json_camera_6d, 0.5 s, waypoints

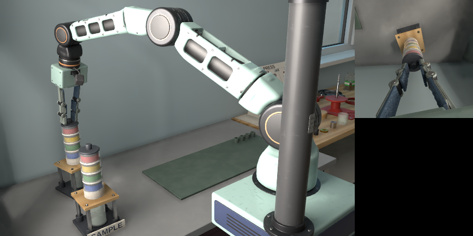R -359 -6 1190, -15 87 47, -63 28 -72, 28. Base. Camera 1436, -3 -94 -34
{"arm": {"position": [-0.359, -0.006, 1.190], "rotation": [0.758, 0.407, -0.510, -0.634, 0.277, -0.722], "gripper": 0.028}, "base": [0.000, 0.000, 0.000]}

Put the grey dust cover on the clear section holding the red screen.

{"arm": {"position": [-0.355, -0.037, 1.172], "rotation": [0.758, 0.407, -0.509, -0.634, 0.278, -0.722], "gripper": 0.051}, "base": [0.000, 0.000, 0.000]}
